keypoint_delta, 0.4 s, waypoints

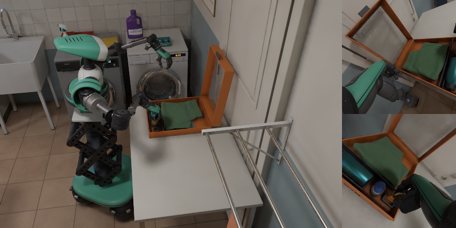R -131 1294 1614, -5 100 -2, 96 6 27, 14, tips 15 31 124, 21 61 126, 3 59 125, -12 58 122, -27 57 109. L -63 1115 1991, 0 100 -1, -89 1 45, 31, tips 15 -24 124, 21 -70 125, 4 -70 125, -12 -70 121, -28 -72 109. Base. Camera 1418, -1 62 79, 100 1 0

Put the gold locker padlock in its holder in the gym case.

R509518490513502503486500497t498528488i499483493m501490495r501496499l500500500 L500500501503499496495499500t500500500i500500500m500500500r500500500l500500500 B500500500
